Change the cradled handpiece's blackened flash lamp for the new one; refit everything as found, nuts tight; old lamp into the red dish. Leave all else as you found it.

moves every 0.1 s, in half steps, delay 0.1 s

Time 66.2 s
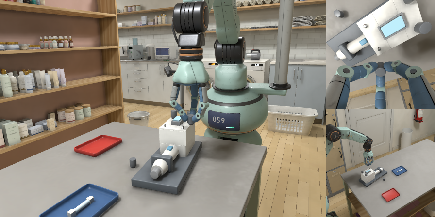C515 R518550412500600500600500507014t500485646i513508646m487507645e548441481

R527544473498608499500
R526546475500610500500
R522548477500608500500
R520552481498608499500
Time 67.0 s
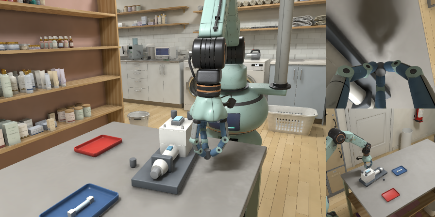C515 R527572403500600500502500400014t500485646i513508646m487507645e549453468

R502546496500558500500
R500532500
R499516502
hold
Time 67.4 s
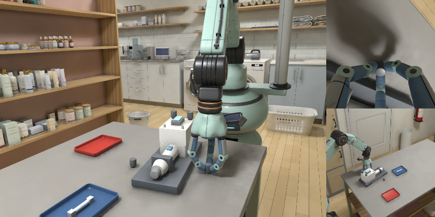C515 R528581403500600500467500406014t500485646i513507646m487507645e548459464

R500502500500500500500
hold
Rt500509496i489493494m511495495
Rt500503498i496497498m504498498
Rt500499500i501500500m499500500
Rt500497500i503501500m497501500
Rt500495500i504502500m496502500
Rt500493500i506504500m494504500
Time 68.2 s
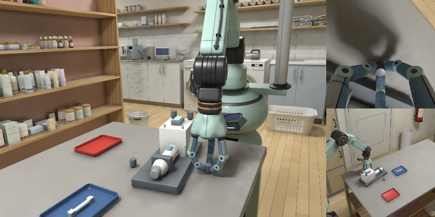C515 R528581402500600500467500406018t500483646i515508646m485508646e548459464

Rm495503501
hold
R500496500t500499501
R500478500
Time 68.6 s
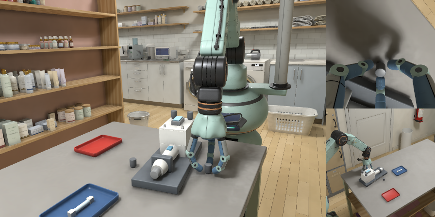C515 R528581403500600500467500406031t500476646i520512646m480511646e548459464

R500456500500506500500
R498440504500534500500
R498438508500566500500
R497440516500590500500
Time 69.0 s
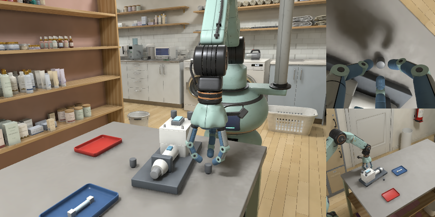C515 R528572403500600500457500410031t500476647i521512646m480511646e549454467

R495444524500604500500
R493450532498608499500
R492456539498608499500
R490462544501608498500
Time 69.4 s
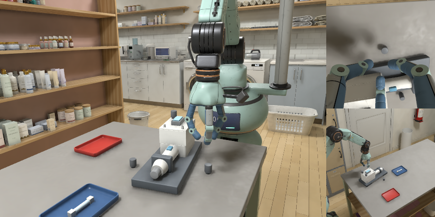C515 R526560408499600500407499463031t500476647i521512646m480511646e550446474

R488466548501610498500
R489468550500610500500
R490472553500608500500
R489476555500610500500
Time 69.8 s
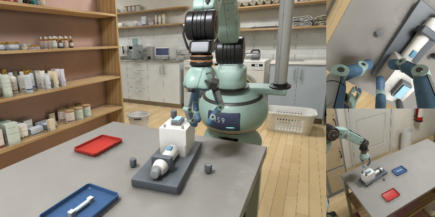C515 R524552418500600500410500543031t500476647i521512646m480511646e551438483

R486478556501610498500
R486480556501610498500
R488482556500606500500
R490484548502594501500
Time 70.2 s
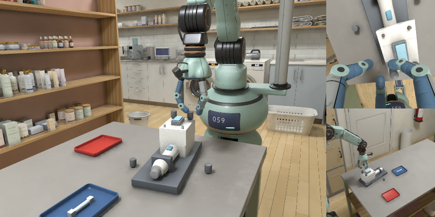C515 R521547430500600500470500596031t500476647i521512646m480511646e552431493

R493488537503574499500
R496496522500542500500
R497498505500514500500
R500500500
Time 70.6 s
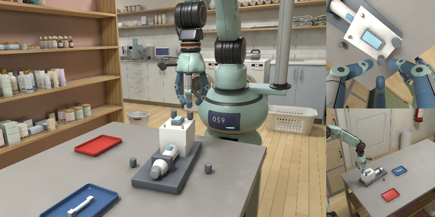C515 R519545438500600500524500597031t500476647i521512646m480511646e553428499

hold
R500504500
R500518500
R498532499
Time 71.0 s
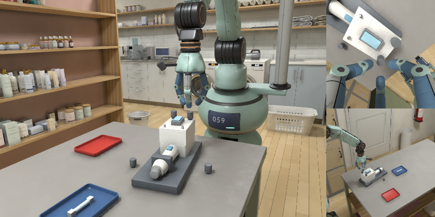C515 R519545438500600500525500597031t500476647i521512646m480511646e553428498

R498534499
R500528500t500506499i496497500m504498500
R502518501i492495500
R501508498t500505500m504498500
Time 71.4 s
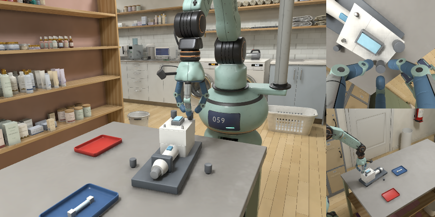C515 R519552438500600500525500597030t500477647i520512646m480511647e551430495

Rt500504500i496498500m504498500
Rt500504500i501500500m504498500
R500500500t500502500i499499500m502499500
Rt500506497i490494495m508495495
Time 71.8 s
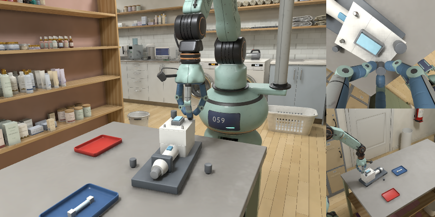C515 R519553438500600500525500597018t500484646i515509647m485509647e551431494

Rt500512493i481489489m517490489
Rt500518490i476486484m522487485
R500500500500496500500
R500500500500476500500t500516491
R500498500500450500500m521489486
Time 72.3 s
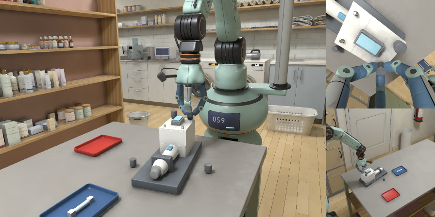C515 R519553438500600500524500597013t500486645i513508646m487507645e551431494

R500498500500420500500
R500500500500396500500
R500500500500384500500t500517490i477485483m523489485
R500498500502382501500t500519488i474484480m526487482
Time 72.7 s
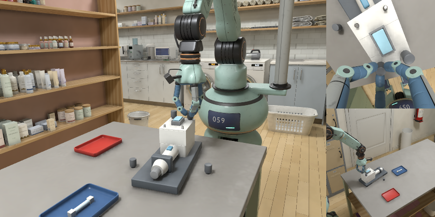C515 R519553438500600500468500595013t500486645i512508646m486507645e551431494

R500498500502382501500t500522487i471482477m529486479
R500500500500380500500t500523485i470482475m530485477
R498500499500382500500
R498498499500380500500
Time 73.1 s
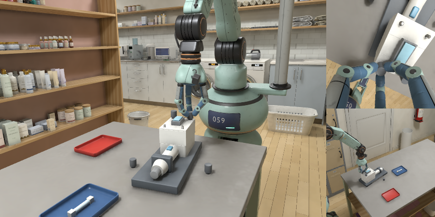C515 R520553438500600500406499535013t500486645i512508646m487507645e551431494

R498498499500382500500
R498500499500384500500
R498500499502382501500
R498498499502382501500
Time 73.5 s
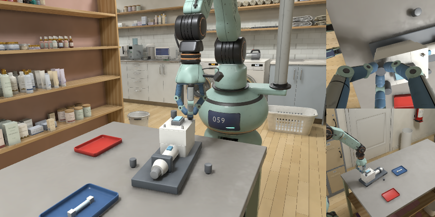C515 R520553439500600500414500448013t500486645i512508645m487507645e551431494

R498498499500380500500
R498500499500382500500
R499500497502382501500
R499500497502380501500
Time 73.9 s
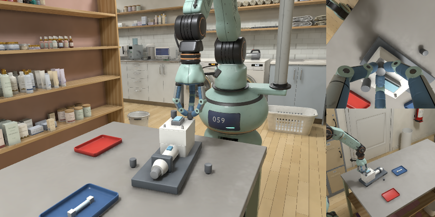C515 R519553439500600500487500401013t500486645i512508646m487507645e551431494

R499500497500380500500
R499500497500380500500t500523486i470481475m530486478
R499500497500382500500
R501500498502382501500
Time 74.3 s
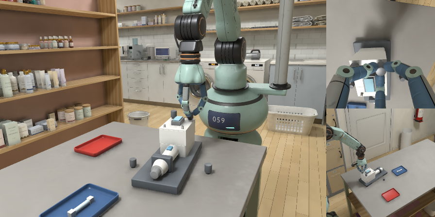C515 R519553439500600500569500428013t500486645i512507645m487507645e551431494

R501500498502382501500
R501500498500380500500
R501500498500382500500
R500500500500386500500t500517490i476485483m523489485
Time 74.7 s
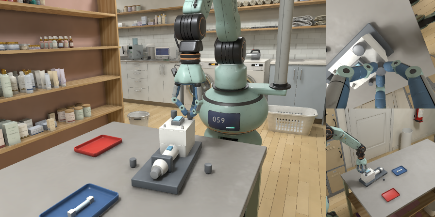C515 R519553438500600501600500509013t500486645i513507646m487507645e551431494

R500498500500408500500t500506497i491494495m508496496
R500496500500438500500t500499500i501500500m499500500
R500496500500490500500t500497500i503501500m498502500
R500498500500538500500t500496500i503502500m497502500
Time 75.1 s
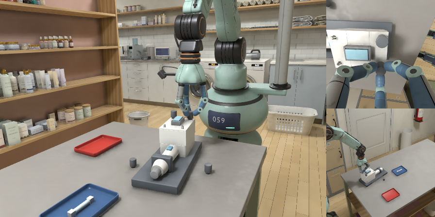C515 R519553438500600501571500570015t500485645i514508646m486507646e551431494

R500500500499578502500
R500500500499606502500t500499500i502502500
R500500500498616499500t500498500i503501500m498501500
R500500500498618499500t500498501i502501501m498502501
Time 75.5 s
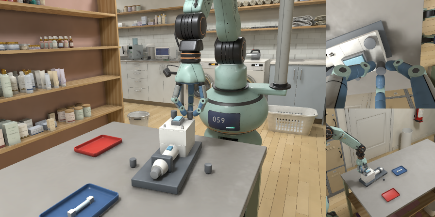C515 R519552438499600500597501526022t500481645i517510646m483509646e551431494

R500500500500618500500t500497501i502501500
R500500500500620500500i501501500
R500500500498620499500m499501500
R500500500498618499500
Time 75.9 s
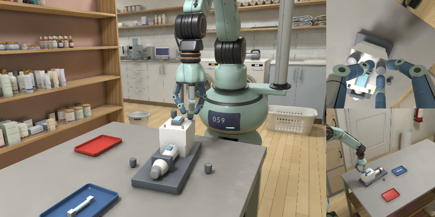C515 R519552438499600500580501440027t500478646i519511646m482511646e551431494

R500500500500618500500
R500500500500618500500
R500500500498620499500
R500500500498618499500
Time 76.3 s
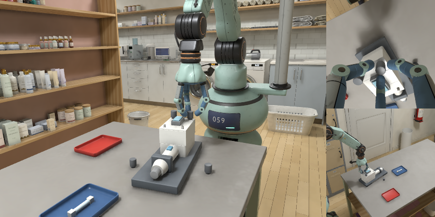C515 R519552438499600500515501401028t500478646i519511646m481511646e551431494

R500500500500618500500
R500500500500618500500
R500500500498620499500
R500500500498620499500
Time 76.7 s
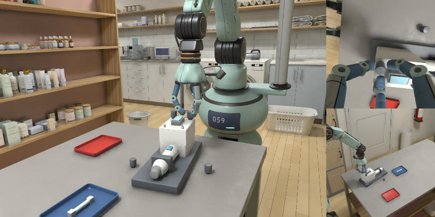C515 R519552438499600501424500435028t500478646i519511646m481511646e551431494

R500500500498618499500
R500500500500616500500
R500500500500618500500
R500500500500620500500
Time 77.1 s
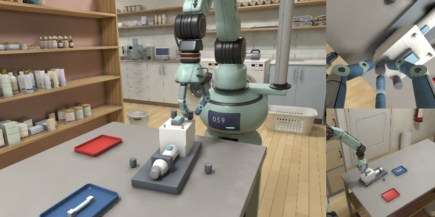C515 R519552438500600500402500518028t500478646i519511646m481511646e551431494

R500500500498618499500
R500500500498616499500
R500500500500618500500
R500500500500616500500t500504500i496498500m504498500
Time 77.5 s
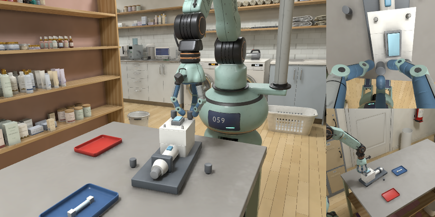C515 R519552438500600500453500588028t500478646i519511646m481511646e551431495

R500502500500594500500
R500504500500564500500t500504500
R500502500500534500500t500504500i496498500m504498500
Rt500506498i493496497m507495497
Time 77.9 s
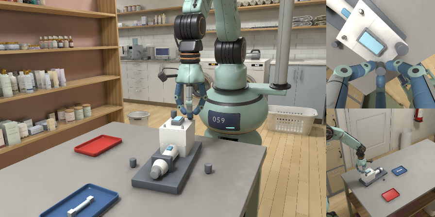C515 R519553438500600500520500598021t500482646i516509646m484510646e551431494

Rt500502500i498499500m502498500
Rt500507496i490494494m510494494
R500500500500496500500t500515491i480489487m520489487
R500500500500476500500t500518490i478487485m523487485
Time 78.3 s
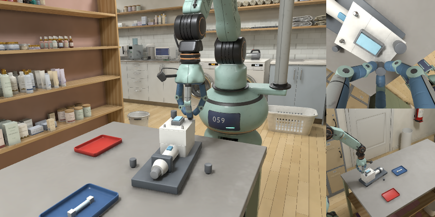C515 R519553438500600500525500597016t500484646i514508646m486508646e551431494

R500500500500452500500t500515492i481489487m520489487
R500498500500420500500t500513493i483489489m518490489
R500498500502394501500t500512494i484490490m517491490
R500498500502384501500
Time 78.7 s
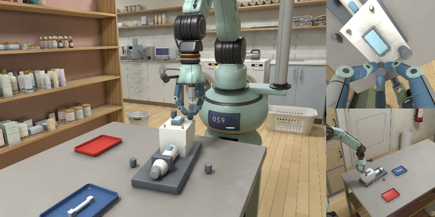C515 R519553438500600500489500599014t500486645i513508645m487507645e551431494

R500498500500382500500i485491491m516492491
R500498500500382500500t500511494
R500500500500380500500t500511495i486491492
R500500500500380500500m515493492
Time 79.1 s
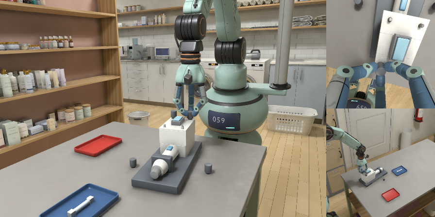C515 R519553438500600501416499555014t500485645i513508645m487507645e551431494

R498498499500382500500
R498500499500382500500
R500500500500382500500i487492492
R500500500502380501500
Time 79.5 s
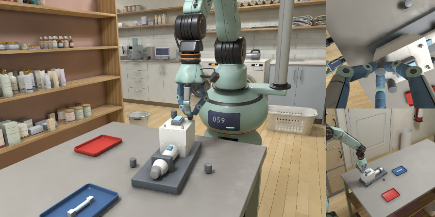C515 R519553438500600500405500469014t500485646i513507645m486507646e551431494

R498500499502382501500t500511495
R498500499500382500500
R498500499500382500500
R498500499502380501500
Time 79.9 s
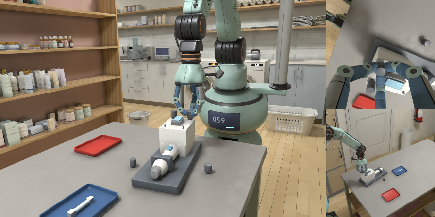C515 R519553438500600500455500411014t500485646i513507645m487507645e551431494

R501500498502382501500
R501500498500382500500
R500500500500380500500
R500500500500380500500
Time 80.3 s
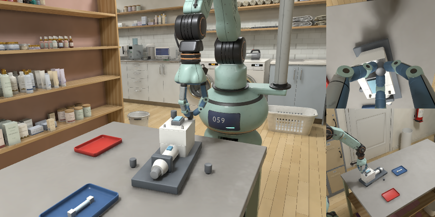C515 R519553438500600500551500414014t500485646i513507645m487507645e551431494

R501500498500382500500
R500500500500384500500
R500500500502382501500
R501500498502382501500
